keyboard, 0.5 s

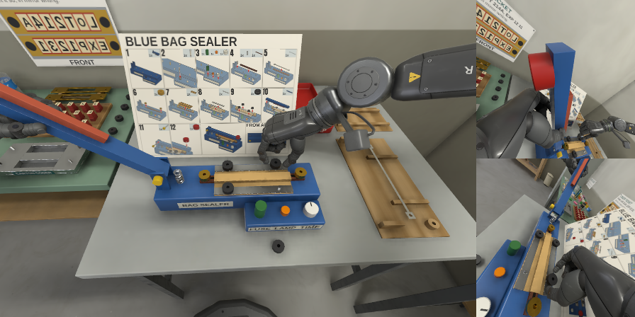R 91 359 291, 0 100 0, -98 0 20, 17, tips 15 24 125, 15 69 125, 6 43 74, -10 40 66, -22 39 59. L -292 204 246, 98 17 4, 4 0 -100, 16, tips 15 -25 124, 15 -66 126, 6 -45 62, -10 -43 55, -22 -41 51. Base. Head -4 40. Camera 447, 1 77 64, 100 -1 0

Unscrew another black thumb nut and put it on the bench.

R> f1 s1 q24 x17 thumb 1 6 -2 index 1 -8 -2 middle 0 0 -1 little 0 0 -1 L> s1 x15
